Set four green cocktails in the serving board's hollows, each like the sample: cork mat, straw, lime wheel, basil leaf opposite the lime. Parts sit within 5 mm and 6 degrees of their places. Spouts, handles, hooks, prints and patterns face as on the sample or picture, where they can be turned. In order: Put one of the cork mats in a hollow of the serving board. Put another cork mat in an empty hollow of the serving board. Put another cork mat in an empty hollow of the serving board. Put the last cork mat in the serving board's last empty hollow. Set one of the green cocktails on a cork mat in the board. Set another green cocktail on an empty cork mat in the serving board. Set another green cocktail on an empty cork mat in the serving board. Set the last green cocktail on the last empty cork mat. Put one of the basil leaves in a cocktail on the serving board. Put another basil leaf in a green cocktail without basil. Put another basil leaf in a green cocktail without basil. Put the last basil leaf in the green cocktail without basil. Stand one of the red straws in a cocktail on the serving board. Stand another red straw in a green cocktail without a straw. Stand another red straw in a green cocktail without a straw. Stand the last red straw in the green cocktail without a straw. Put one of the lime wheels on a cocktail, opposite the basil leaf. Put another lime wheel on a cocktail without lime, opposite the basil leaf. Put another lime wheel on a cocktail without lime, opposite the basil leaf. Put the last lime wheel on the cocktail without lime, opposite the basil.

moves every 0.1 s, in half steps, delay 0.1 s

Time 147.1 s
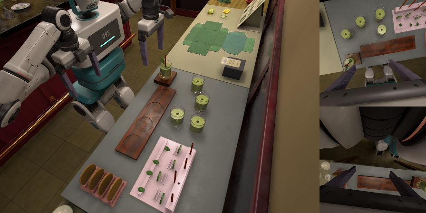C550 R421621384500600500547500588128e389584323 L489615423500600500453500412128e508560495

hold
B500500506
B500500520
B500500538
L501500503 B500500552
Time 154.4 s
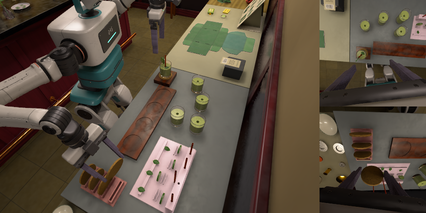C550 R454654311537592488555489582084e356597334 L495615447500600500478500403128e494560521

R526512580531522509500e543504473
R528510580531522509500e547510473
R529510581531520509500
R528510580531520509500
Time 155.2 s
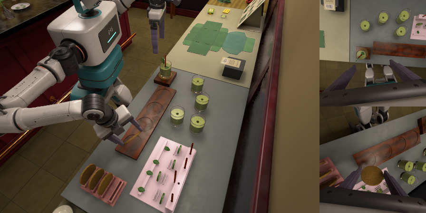C550 R466658346524595521581469549084e375599324 L496615447500600500478500403128e494560521

R528510580530522511500
R528514578531522509500
R529516577531522509500
R529516577531522509500
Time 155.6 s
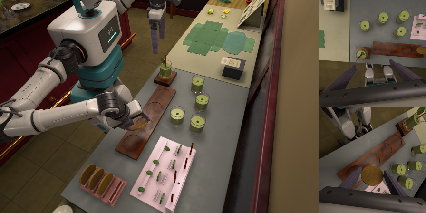C550 R473661363521590538591468527084e385600321 L496615447500600500478500403128e494560521

R529516577529522509500
R531518577529522509500
R529518577531522509500
R530516575531522509500
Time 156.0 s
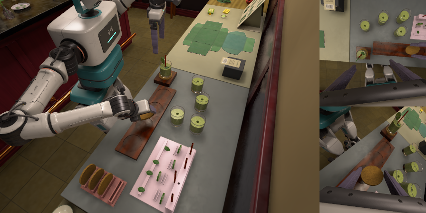C550 R479664380522582553596471504084e394602319 L495615447500600500478500403128e494560521

R530516575529522509500
R532516576529524509500e538514499
R532516576529524509500
R533514574529522509500
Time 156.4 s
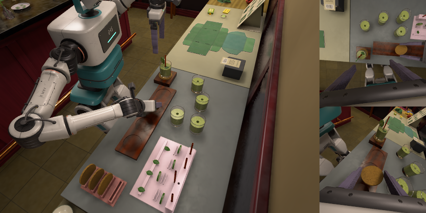C550 R486668397527570567596481482084e402606319 L496615447500600500478500403128e494560521

R531516573531522509500
R529516568529520509500
R528516561525518507500
R523514547517514506500
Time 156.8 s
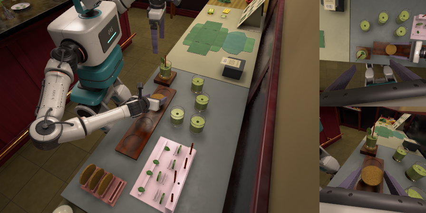C550 R493672413534556576593494463084e411612320 L496615447500600500478500403128e494560521

R514512533509508504500
R508510517504504502500
R504508506
R501504503
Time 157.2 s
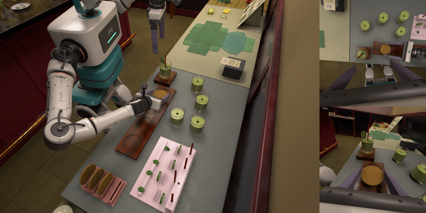C550 R496675421537550578590500457084e417616322 L496615447500600500478500403128e494560521

hold
hold
R507504514
R514510528
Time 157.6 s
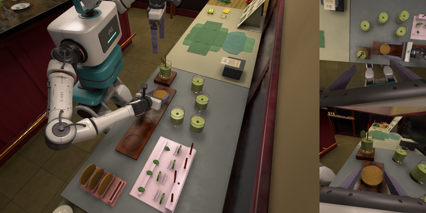C550 R496675421538550578590500456084e417617322 L496615447500600500478500403128e494560521

R519514535
R519516537e546502514
R513516525
R505512509500500500514
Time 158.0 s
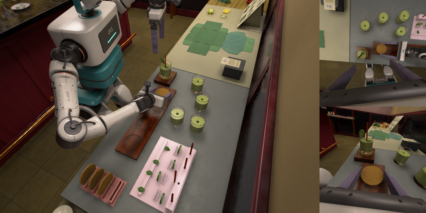C550 R500678429537550578590500457084e426618325 L496615447500600500478500403128e494560521

R500506500
hold
hold
hold
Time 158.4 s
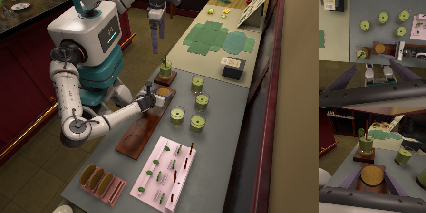C550 R501679430537550578590500457087e427619326 L495615447500600500478500403128e494560521

hold
R501498498
R500484496499502502500
R495468487498504504500
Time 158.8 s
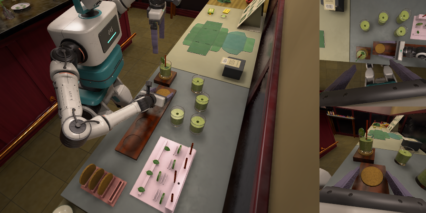C550 R501679430537550578590500457098e427619326 L496615447500600500478500403128e494560521

R486462463495510511500
R479468440493514521509
R472476426490518526500
R469482418490522528500
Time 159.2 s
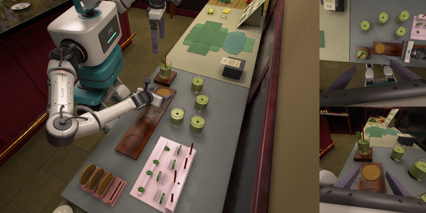C550 R497672420538557572585508449098e422610322 L496615447500600500478500403128e494560521

R468484415491522531500
R466486415491522531500
R465486416489522530500
R467484417489520530500
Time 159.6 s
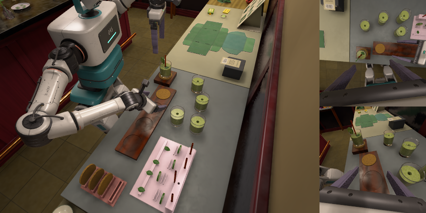C550 R490668401535571561572521434107e407603319 L496615447500600500478500403128e494560521

R468484415491520531500
R466484415491522531500
R464484414489522530500
R464484414489522530500
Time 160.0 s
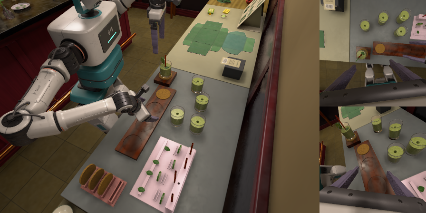C550 R483665385528581552556530423107e396601319 L496615447500600500478500403128e494560521

R466484415489522530500
R465486416491520531500
R463488416490520533500
R462490413488522532500
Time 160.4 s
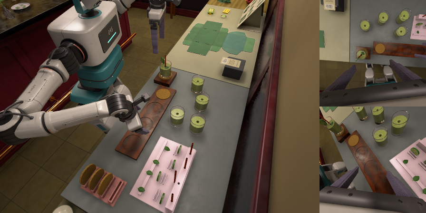C550 R474661364515590540532534412107e391601320 L496615447500600500478500403128e494560521

R464492414489522530500
R464494414489522530500
R462494415489520530500
R462494415489520530500
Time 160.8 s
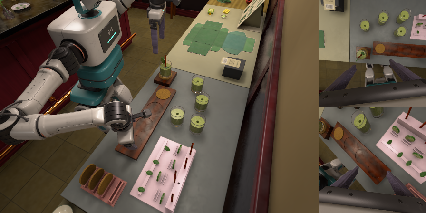C550 R466659345500595531509531405107e391600320 L495615447500600500478500403128e494560521

R462494415489522530500
R463494416488522532500
R463492416488522532500e528488497 Le501500498
R463492416489520530500
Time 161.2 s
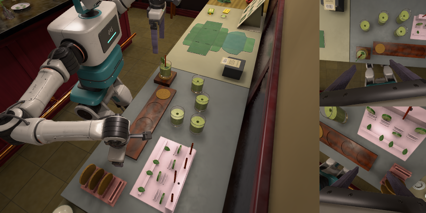C550 R457658327483595525486523404107e394600319 L495615447500600500478500403128e494560521

R462490415489520530500
R462494419489520530500
R467500426490520528500e539480500 Le500500500
R470504436490518528500e542470504
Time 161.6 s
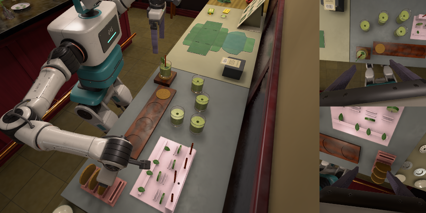C550 R449656309466591523467511406107e401598319 L495615447500600500478500403128e495560521

R475510454490514522500e531480503
R481522478492510514500
R487524494495504506500
R493514501
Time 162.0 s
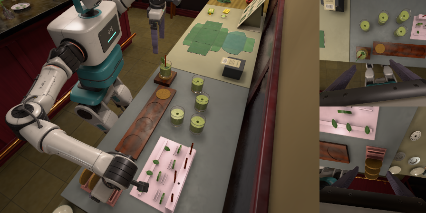C550 R444659301455587522456501410107e407594319 L496615447500600500478500403128e495560521

R497506503500500500500
hold
hold
R502518501
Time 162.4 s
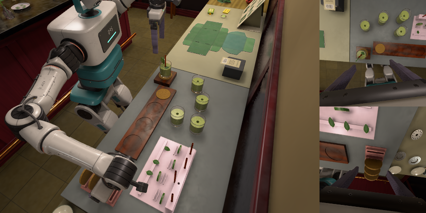C550 R443660301455587522456500410107e406595319 L496615447500600500478500403128e495560521

R502536501
R500556500
R500568500
R500560500
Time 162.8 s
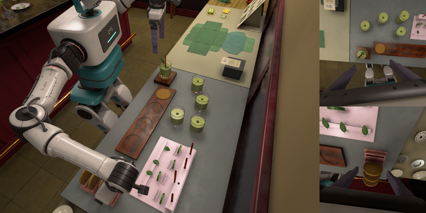C550 R443670301455587522457500410107e408596319 L496615447500600500478500403128e495560521

R500540500
R500520500
hold
hold
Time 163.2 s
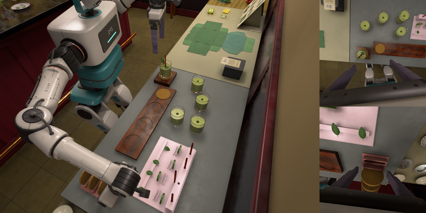C550 R443677301455587522457500410107e409598319 L496615447500600500478500403128e495560521

R501498498500500500472
hold
R500500500
hold
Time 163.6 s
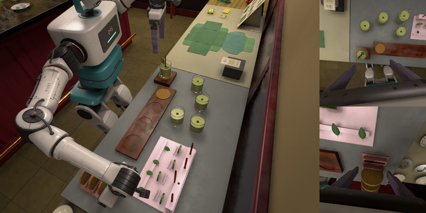C550 R443677301455587522457500410107e410598319 L496615447500600500478500403128e495560521

hold
hold
R502498501
R502484501
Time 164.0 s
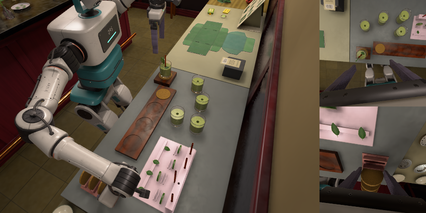C550 R443677301455587522457500410084e410598319 L496615447500600500478500403128e495560521

R501468503500500500495
R501454507500498496500
R508448517502494490500
R514460533505488485500
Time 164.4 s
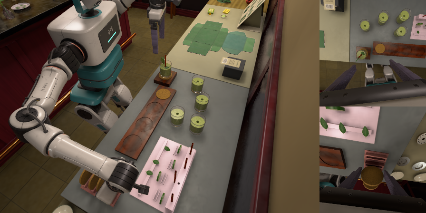C550 R444669302457588521458501409084e407597319 L496615447500600500478500403128e495560521

R520480544507484479500
R525494553510482474500
R527500556510480472500
R527504558511480470500
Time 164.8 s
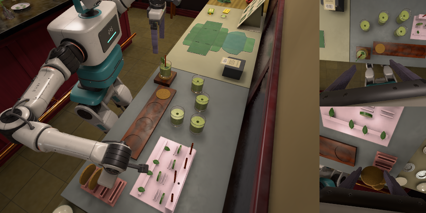C550 R449665312470593521471512405084e398598319 L496615447500600500478500403128e495560521

R528504559511480470500
R528502559511480470500
R526502560511478470500
R526502560509480469500
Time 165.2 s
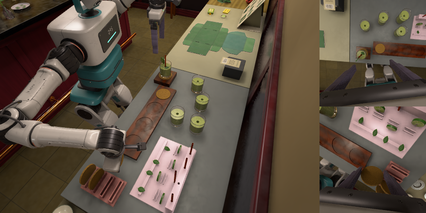C550 R455666325488596525491524403084e390600320 L496615447500600500478500403128e495560521

R528500561509480469500
R528500561511478470500e472516509
R527500558510478472500e474518508
R527502558509480471500e474516508
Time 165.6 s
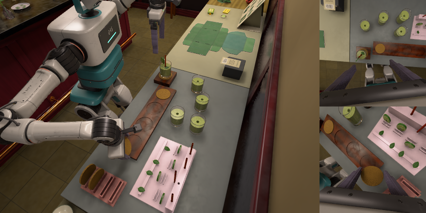C550 R461666338505595531513530405084e383603321 L496615447500600500478500403128e495560521

R528502561509480469500e479514508
R526506560511480470500
R526508560511480470500
R524510559509478469500
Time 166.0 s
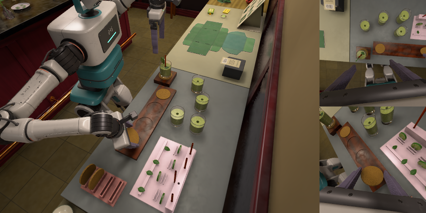C550 R466667351521590539534531411084e378606323 L495615447500600500478500403128e495560521

R524510559509478469500
R524510559509480469500
R524510559509480471500
R524508559509480471500
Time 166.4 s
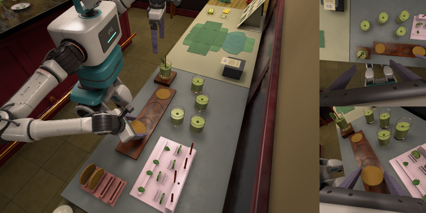C550 R472669364533580550555527421084e375607324 L496615447500600500478500403128e495560521

R523508561509480469500
R521508560509478469500e514488493
R521508560509478469500e529480489
R523508561511480470500e539484487
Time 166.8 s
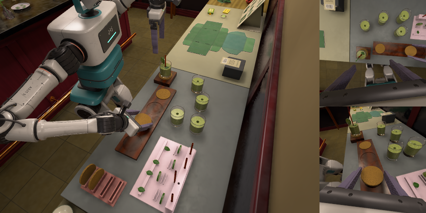C550 R477671378541568561572517432084e377606323 L495615447500600500478500403128e495560521

R522508558510480472500
R519508555508480473500
R517508549507482475500
R513510539504488482500
